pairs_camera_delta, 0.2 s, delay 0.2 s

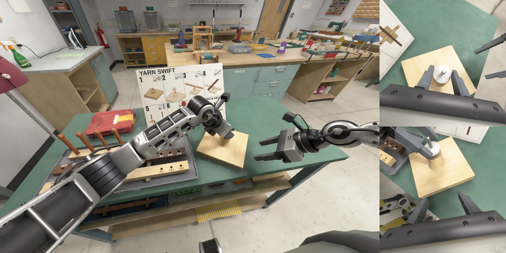R 266 88 474, -52 33 79, 57 -55 61, 72. L 150 19 513, 57 33 75, 50 58 -64, 43. Base. Head -13 43. Camera 462, 0 -74 -68

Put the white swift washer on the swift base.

R: position x=+0 y=+0 z=+0 | L: position x=-1 y=+4 z=+4 rotation rx=-0.1 ry=-0.2 rz=+0.2 grip=-10 | base forward=+0 left=+0 turn_left=+0.0 | head pan=+0.1 tilt=-0.1
